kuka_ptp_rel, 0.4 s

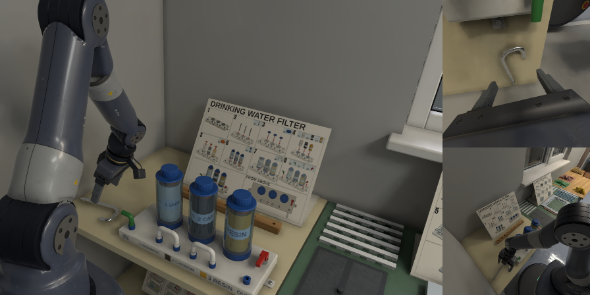R joints -18 36 107 36 40 68, 395 199 89, -8 38 -92, -98 -20 0, 86. Torso joints 465. Base. Camera -217 -490 686, 79 42 -45, 50 -87 6

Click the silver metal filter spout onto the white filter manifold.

PTP_REL {A1 -0.08, A2 6.11, A3 -0.03, A4 5.23, A5 -4.71, A6 -6.45}
